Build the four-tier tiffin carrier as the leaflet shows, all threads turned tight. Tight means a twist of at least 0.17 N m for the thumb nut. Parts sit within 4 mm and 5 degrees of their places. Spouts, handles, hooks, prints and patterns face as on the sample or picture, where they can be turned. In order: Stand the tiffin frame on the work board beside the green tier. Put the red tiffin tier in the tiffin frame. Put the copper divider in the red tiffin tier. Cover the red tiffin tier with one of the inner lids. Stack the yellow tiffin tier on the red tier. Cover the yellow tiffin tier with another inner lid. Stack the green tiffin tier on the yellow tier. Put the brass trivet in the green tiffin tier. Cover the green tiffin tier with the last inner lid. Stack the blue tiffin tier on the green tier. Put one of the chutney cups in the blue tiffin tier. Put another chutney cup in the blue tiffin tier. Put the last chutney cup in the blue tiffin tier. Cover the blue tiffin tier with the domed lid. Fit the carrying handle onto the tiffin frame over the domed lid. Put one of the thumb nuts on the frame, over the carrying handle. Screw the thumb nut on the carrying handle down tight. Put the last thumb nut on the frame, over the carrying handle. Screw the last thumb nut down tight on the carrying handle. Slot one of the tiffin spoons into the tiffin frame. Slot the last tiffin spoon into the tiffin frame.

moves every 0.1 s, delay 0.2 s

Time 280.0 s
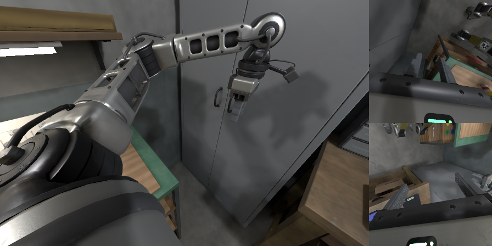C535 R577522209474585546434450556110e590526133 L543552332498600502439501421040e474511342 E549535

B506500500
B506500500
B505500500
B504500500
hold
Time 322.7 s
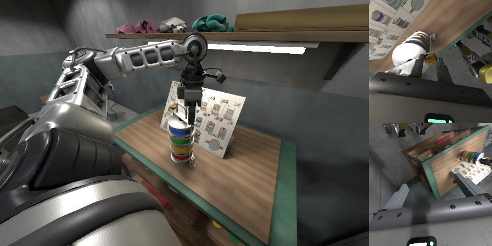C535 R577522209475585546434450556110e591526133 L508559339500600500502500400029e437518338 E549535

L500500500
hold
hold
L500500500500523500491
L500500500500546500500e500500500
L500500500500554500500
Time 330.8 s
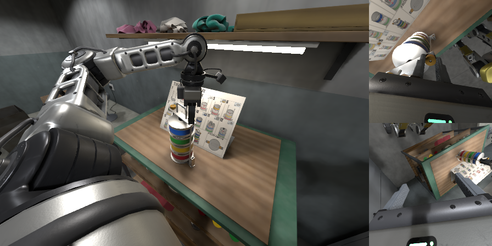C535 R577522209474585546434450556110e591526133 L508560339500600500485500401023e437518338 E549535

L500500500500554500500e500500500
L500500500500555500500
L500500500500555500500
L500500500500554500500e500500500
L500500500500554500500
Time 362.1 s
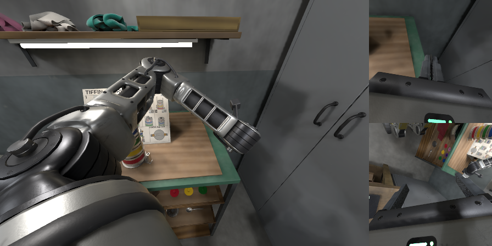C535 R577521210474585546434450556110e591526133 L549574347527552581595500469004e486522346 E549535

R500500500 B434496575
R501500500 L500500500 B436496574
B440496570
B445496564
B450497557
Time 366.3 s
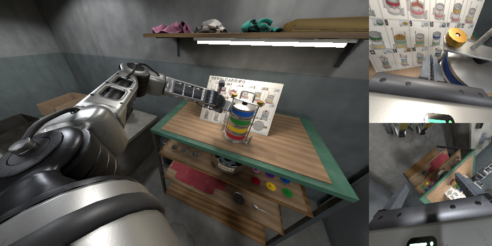C535 R577521209475585546434450556110e591526133 L563578398563551559568499427004e463526345 E549535

L500506499
L500505500
L500505500
L501506500
L500506500
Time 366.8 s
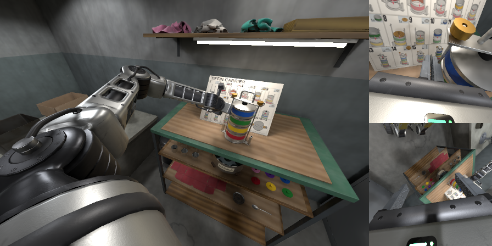C535 R577521209475585546434450556110e591526133 L563581398563550559568499427004e464528345 E549535

L500505500
L500505500
L500506500
L500506500
L500505500
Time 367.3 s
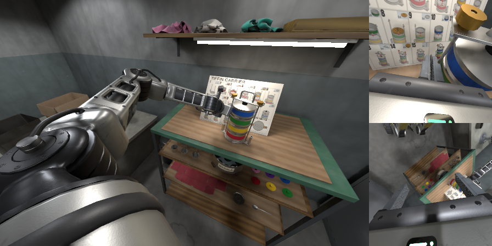C535 R577521209475585546434450556110e591526133 L563584398563551559568499427004e464530346 E549535

L500505499
L500506500
L500506500
L500505500
L500505500
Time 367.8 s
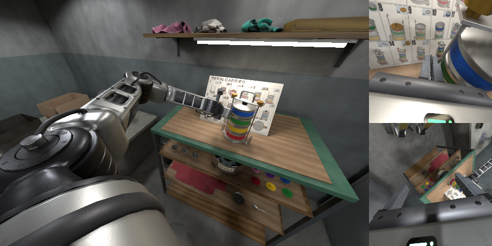C535 R577521209475585546434450556110e591526133 L563587398563550558568499427004e465532346 E549535

L500505500e504499501
L500506500e504500500
L500505500e501504500
L499506500e500504500
L499505501
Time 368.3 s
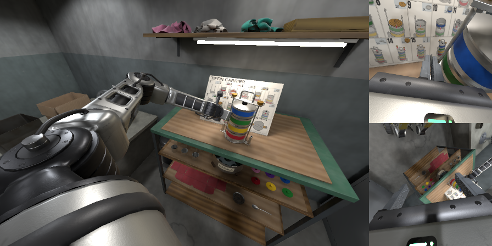C535 R577521209474585546434450556110e591526134 L563591398563551559568499427004e466533346 E549535

hold
L500503500
L500503500499500500500
hold
hold
L500500500500500500500
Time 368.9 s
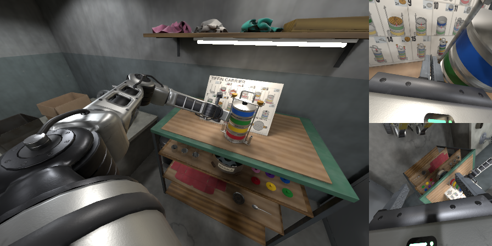C535 R577521209475585546434450556110e591526134 L563591398564550559568499427004e466534346 E549535

hold
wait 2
L500500500500500500510
L500501500500500500505
L500502499
L496499495
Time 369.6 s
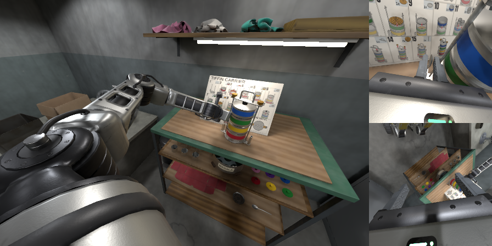C535 R577521209475585546434450556110e591526134 L563591398563550559568499427014e466534346 E549535

L490492490
L482487481499498501500
L475485473497495503500
Re500500500 L474485467495490505500e480486497
L475489463494486507500e491487498
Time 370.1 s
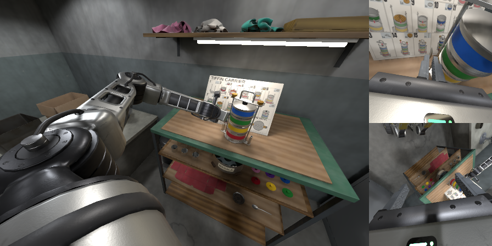C535 R577521209474585546434450556110e591526134 L557588392562552559570499428008e459532345 E549535

L475491461493485508500e495489498
L474491461492484508500e500489499
L474491460491484507500
L475490459491484507500
L476492462491485507500
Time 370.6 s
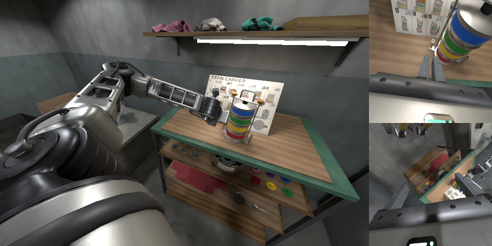C535 R577520209475585546434450556110e591526134 L542581371538566565586501449008e453526344 E549536

L479493466492487505500
L484495474494490504500
L490496484496493503500e507492500
L496498492
hold
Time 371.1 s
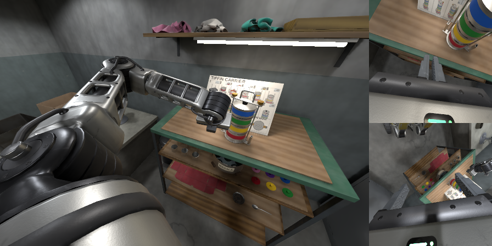C535 R577520209475585546434450556110e591526134 L531577353516577561595504470008e455522344 E549535

hold
L500500500
B503500496
B510500488
B519500477
L502501501 B528499467
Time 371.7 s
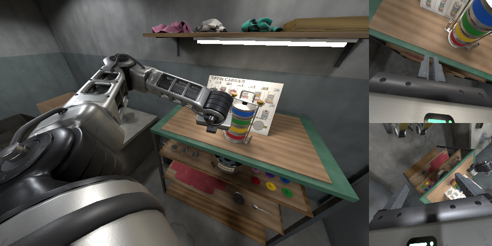C535 R577520209475585546434450556110e591526134 L531577352514578561596504472008e457521344 E549535

B535498457
L502501500 B542498449
R501500499 B548498442
B553497436
L501500500 B557496430
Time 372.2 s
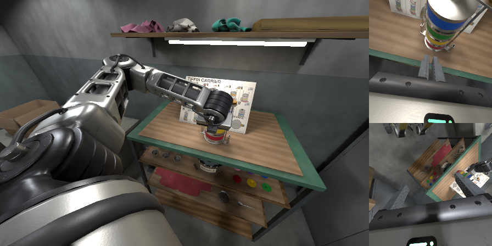C535 R577520209475585546434450556110e591526134 L531577352515578561596504472008e457521344 E549535

B560496426
B562496423
B563495422
B563495423
B562495424
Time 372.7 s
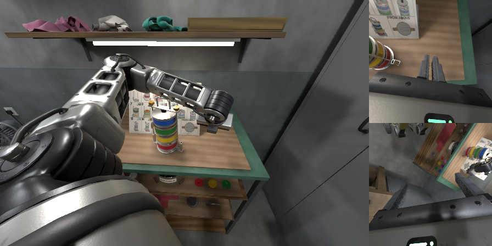C535 R577520209475585546434450556110e591526133 L531577352514578561596504472008e457521344 E549535

B559496427
B555497432
R499500499 B551497437
B546497444
B540498452
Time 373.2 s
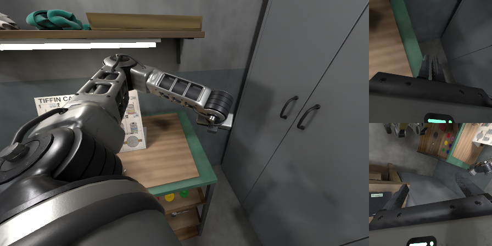C535 R577520209475585546434450556110e591526133 L531577352514578561596505472008e457521344 E549536

B532499460
R499500500 B524499469
L498499500 B516500480
B508500490
L498500500
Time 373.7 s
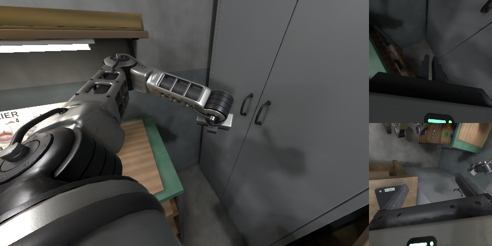C535 R577520209474585546434450556110e591526133 L531577352514578561596505472008e457521344 E549536

hold
hold
R500500501
hold
hold
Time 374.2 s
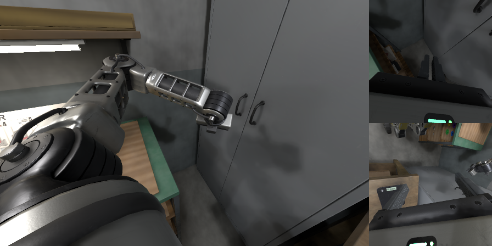C535 R577521209475585546434450556110e591526134 L530577352514578561596504472008e456521344 E549535

L498500500500500500540
L491500503501497500540
L482500507502493500537
L467500512503489500500
L455499517504485500500
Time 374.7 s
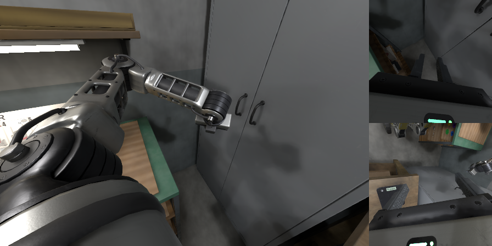C535 R577521209474585546434450556110e591526134 L529577353513578562596505473044e455521344 E549535

L449499519505482500500
L448500519505482500500
L448500518505482501500
L448499518505482501500
L448499517505482501500
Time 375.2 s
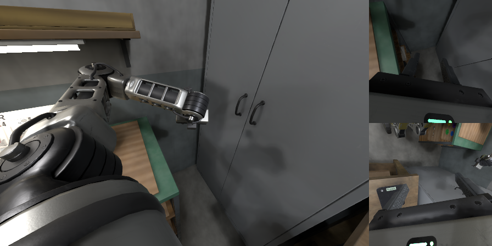C535 R577521209474585546434450556110e591526134 L502577363493572569600505505050e434528338 E549535

L448499517504482502500
L448499517504482503500
L448499517505482503500
L448499517505482502500
L448499516504483502500e483511481
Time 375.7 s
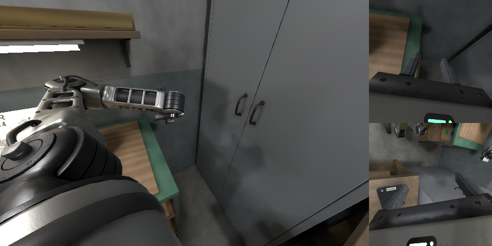C535 R577521209474585546434450556110e591526134 L476576372469566568593506536050e421533330 E549535

L448499516504483503500e485510484
L449500515504482504500e489505488
L449500513503482504500e491501490
L449499512503482504500
L449499509503482504500
